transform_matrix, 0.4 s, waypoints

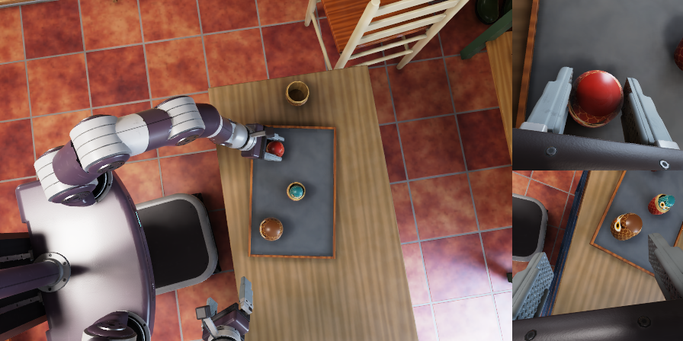R 318 -159 300, 17 55 -82, 88 29 38, 94. L 543 181 50, 64 -27 -72, -39 -92 -1, 49. Base. Camera 414 -14 1416, 4 11 -99, 97 -26 1
right matrix: -0.445 0.880 0.169 0.318 0.782 0.290 0.551 -0.159 0.436 0.377 -0.817 0.300; gripper: 0.094
left matrix: 0.661 -0.391 0.641 0.543 -0.286 -0.920 -0.266 0.181 0.694 -0.007 -0.720 0.050; gripper: 0.049
base: 0.000 0.000 0.000

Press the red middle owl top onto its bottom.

right matrix: -0.444 0.880 0.168 0.318 0.782 0.290 0.552 -0.159 0.437 0.377 -0.817 0.300
left matrix: 0.661 -0.391 0.641 0.543 -0.287 -0.920 -0.266 0.180 0.693 -0.008 -0.720 0.059; gripper: 0.039
